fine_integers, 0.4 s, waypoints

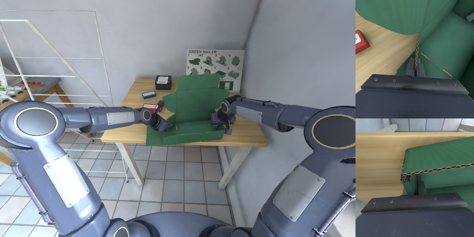R 555 -195 822, 35 3 -94, -9 100 0, 12. L 559 72 818, 49 -47 -73, -71 -71 -2, 4. Base. Camera 51 3 1346, 73 3 -68, 4 -100 0
55494,-19538,82176,-1199,27819,165,1229,55853,7168,81804,24930,-10386,9867,355,0,0,0

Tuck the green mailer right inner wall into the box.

54725,-19396,81887,-888,27716,21,240,55805,7634,80274,25225,-10416,9417,453,-17,-1,-6
